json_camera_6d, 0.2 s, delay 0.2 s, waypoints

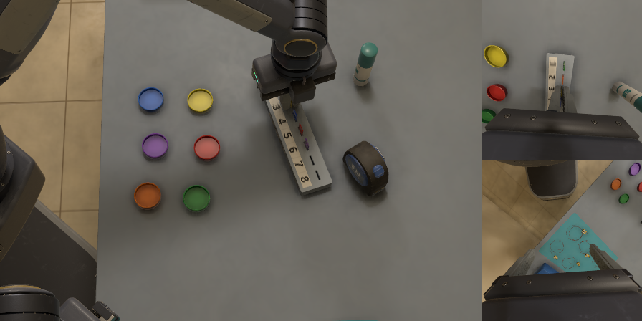R -174 221 810, 0 37 93, 64 -71 28, 110. L 75 -94 1198, 0 36 93, 95 -30 12, 5. Camera 1871, 0 -37 -93
{"right": {"position": [-0.174, 0.221, 0.810], "rotation": [-0.768, -0.597, 0.233, 0.641, -0.713, 0.284], "gripper": 0.110}, "left": {"position": [0.075, -0.094, 1.198], "rotation": [-0.321, -0.882, 0.345, 0.947, -0.299, 0.118], "gripper": 0.005}}

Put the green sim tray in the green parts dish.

{"right": {"position": [-0.174, 0.221, 0.810], "rotation": [-0.768, -0.597, 0.234, 0.641, -0.713, 0.284], "gripper": 0.110}, "left": {"position": [0.075, -0.095, 1.196], "rotation": [-0.327, -0.879, 0.348, 0.945, -0.303, 0.123], "gripper": 0.014}}
